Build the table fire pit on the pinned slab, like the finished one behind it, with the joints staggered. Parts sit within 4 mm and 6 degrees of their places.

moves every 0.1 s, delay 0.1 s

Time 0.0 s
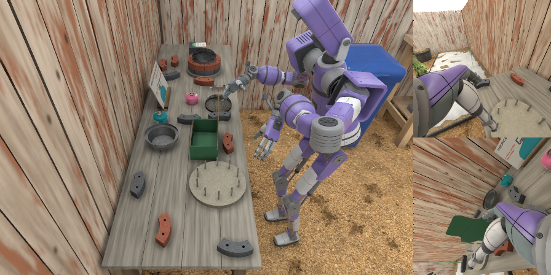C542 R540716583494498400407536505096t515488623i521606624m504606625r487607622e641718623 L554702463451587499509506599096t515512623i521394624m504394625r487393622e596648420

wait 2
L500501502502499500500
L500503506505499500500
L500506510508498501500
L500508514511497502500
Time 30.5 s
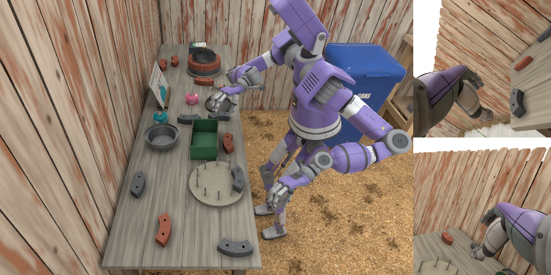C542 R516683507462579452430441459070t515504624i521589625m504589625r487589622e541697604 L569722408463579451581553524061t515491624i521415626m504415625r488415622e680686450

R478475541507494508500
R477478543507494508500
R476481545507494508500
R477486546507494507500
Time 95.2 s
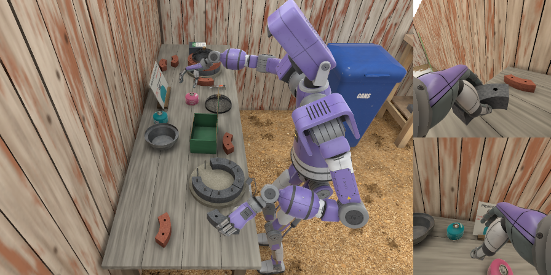C542 R475724618469591471407478530069t514505625i521589626m503589626r487589622e582682601 L516748408445581519560523576039t516483625i520428625m504429625r488432621e630717393

L485485530500519500500e479490475
L485486530500518500500t501459485i500523493e476491478
L485487531501518500500e474491479
L486489531501519500500e472491481
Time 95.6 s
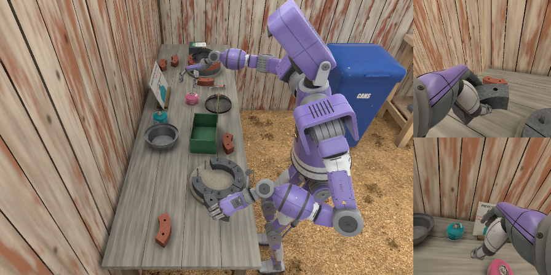C542 R475724619469591471407478531069t514505625i521589626m503589626r487589622e582682601 L509743422453582533579522557039t515483624i520428625m504429625r488432621e619713384

L486490531500519500500e471491483
L486491532500519500500e469491486
L486492532501518500500e468491489
L487493533501518500500e467492491
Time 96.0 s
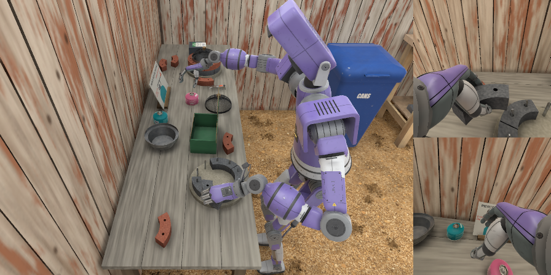C542 R475724619469591471407478531069t514505625i521589626m503589626r487589622e582682601 L504740435462582544590523536039t515483624i520428625m504429625r488432621e606710378

L487493534501519500500e465493494
L487495535500519500500e464494497
L487495535500519500500e463493500
L489497534501518500500e464493502
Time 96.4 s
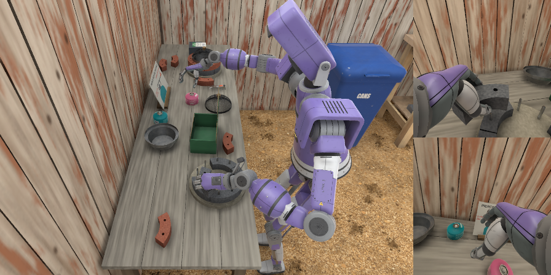C542 R475724619469591471407478531069t514505625i521589626m503589626r487589622e582682601 L499739450476582552597522509039t515483624i520428625m504429625r488432621e591708377

L489498535501519500500
L490501536500519500500
L490501537501519500500
L492504537501518500500
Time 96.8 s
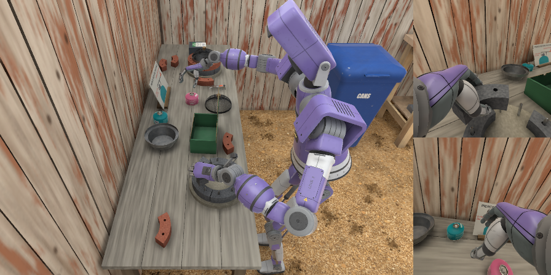C542 R475724619469591471407478531069t514505625i521589626m503589626r487589622e582682601 L495740468494581558595522479039t515483624i520428625m504429625r488432621e576705380

L493505537501519500500
L496508535500519500500
L497510532500519500500
L499511526500517500500
